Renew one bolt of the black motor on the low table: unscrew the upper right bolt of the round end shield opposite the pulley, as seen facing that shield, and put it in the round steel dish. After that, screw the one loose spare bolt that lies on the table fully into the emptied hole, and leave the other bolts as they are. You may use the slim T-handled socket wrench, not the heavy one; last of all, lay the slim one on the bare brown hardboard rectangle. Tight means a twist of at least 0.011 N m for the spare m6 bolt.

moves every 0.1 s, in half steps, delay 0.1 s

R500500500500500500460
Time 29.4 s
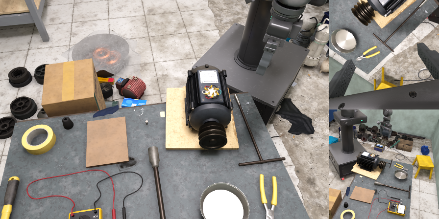C551 R569616388493600498542505591110e592484455

R501500498498508499460
R503504497499520497460
R506506496497536495500
R509510492494550494500
R511512491492562491460
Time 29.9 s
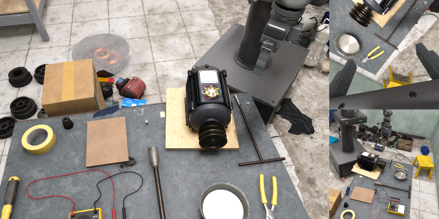C551 R570618387495600497564506577096e593485454

R511514491493568489464
R510514489492570491500
R510514489492570491500
R512512489493572489500
R510512489493572489500
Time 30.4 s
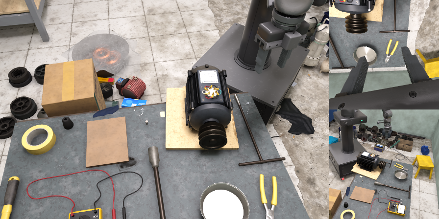C551 R573622384500600491598502521060e597487450

R512514489492570491500
R510514489494570492500
R510514489495572490500e528512484
R510516489494572487500e526512485
R510518489494570487500
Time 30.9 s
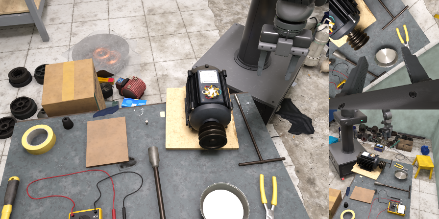C551 R576626380501599485589492455060e603490447

R510520489495570488500
R510520489496570486500
R510522489495570484500
R509524490495570484500
R512524489497570482500
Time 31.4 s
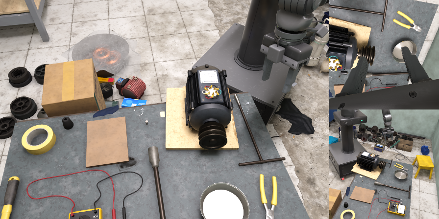C551 R578632377503598480541480411060e607494442

R512526489498570480500
R510528489496570480500
R510528489496570480500
R510530489496568480500
R510528489496568480500e499520485
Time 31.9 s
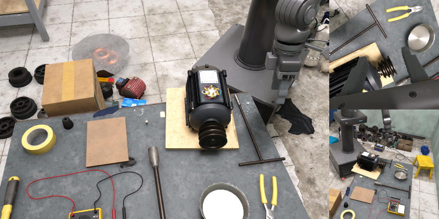C551 R581640374506596474474476406060e607500438

R510528489497568478500e499520485
R512530489497568478500
R510534489496570480500
R511550485496568480500
R514572482497568478500e472552470
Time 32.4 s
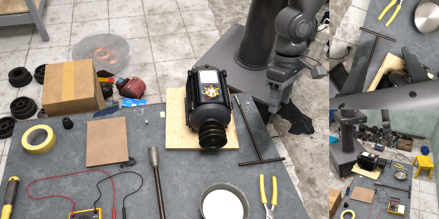C551 R584649371505594467419485444060e605506433

R516596482498560480500e476574458
R519612479497548482500e492594453
R519612481498534487500
R516600484499524491500
R513578487497516495500
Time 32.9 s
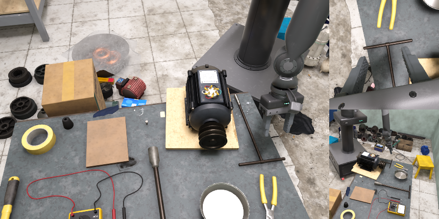C551 R589677366505593464402498483060e604530422

R508556490497510497500
R504532493499504497500
hold
hold
hold
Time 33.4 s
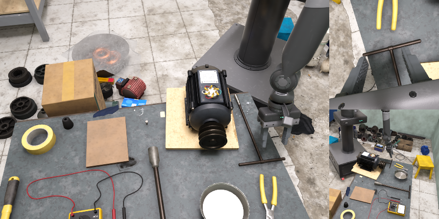C551 R590685365505593463401500487060e606538419

hold
R496514518506500502470
R493528535512500502500
R489534541516500501500
R487532540516500503500
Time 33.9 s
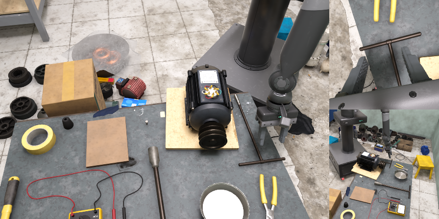C551 R588690370504595470401500487060e599539420

R489532541514500502500
R490534543514500502500e364528523
R483540551518500502500e328548538
R478548560522500503500
R488554555520498502500
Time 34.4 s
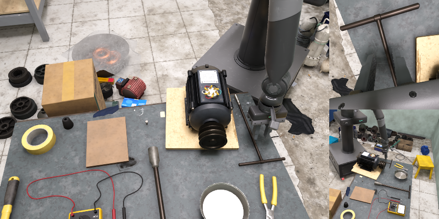C551 R585701384501599486401500487030e569549426

R493552535515498501500
R496546518
R498538508
R500522500
R500508500
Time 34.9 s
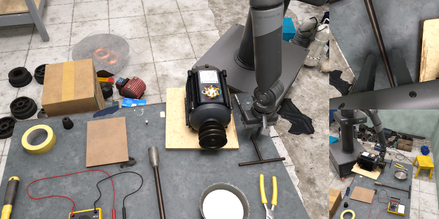C551 R584712389501600493401500486030e565560427

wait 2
R500500500
R500502500
R500504500
R500504500
R500504500
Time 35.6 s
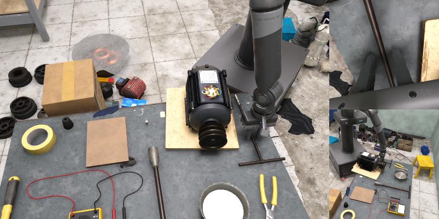C551 R584713389501600493401500486030e565561427

R500504500
R500504500
R501504503
R501504503
R500500500
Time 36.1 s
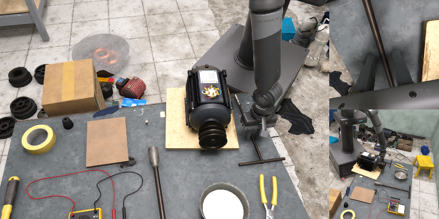C551 R584714389501600493401500486030e565562426

hold
hold
hold
hold
hold
R500500500500500500470
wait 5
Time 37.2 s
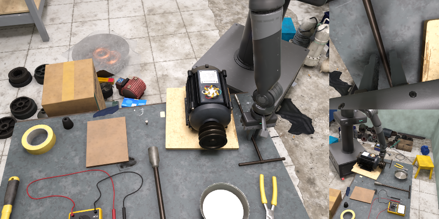C551 R584714389501600493401500486011e565562427

hold
hold
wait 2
R500476500502502501500
R500450500502504501500
R501424498500504500500
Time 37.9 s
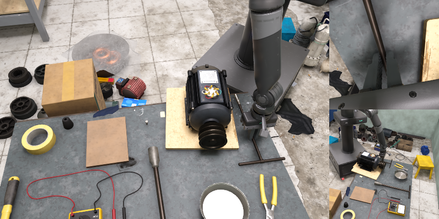C551 R584711389501600493401500487010e564557427

R500406500500506500500
R498396499500506500500
R500396500500506500500
R500396500500506500500
R501396498500506500500
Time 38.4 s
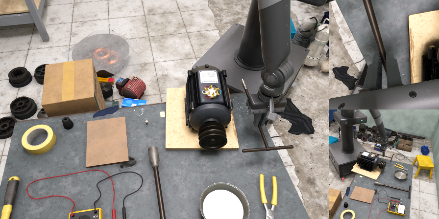C551 R584686389500600493400500492010e561534433

R500398500500508500500
R497398501500510500500
R490400505500516500500
R482408511500524500500
R473434519500532500500
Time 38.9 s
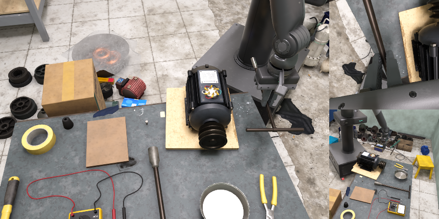C551 R582659389499600493400500504010e559514445

R469460524502536501500
R467480525502538501500
R465488524500538500500
R465490524499538502500
R464492526501538503500
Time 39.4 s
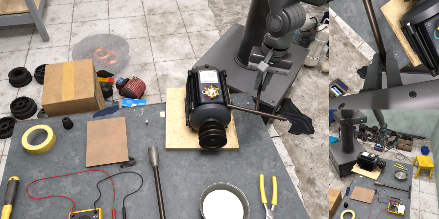C551 R574651396497600494407499538010e560506450

R465492524502536501500
R464492526502536501500e506484508
R464492526500538500500
R467492525499538502500
R466492527501538503500
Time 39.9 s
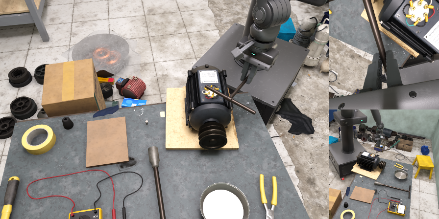C551 R564649403494600496427498568010e561501452

R467490525502536501500
R464490526500536500500
R464492526500538500500
R466494527502538501500
R464494526502538501500
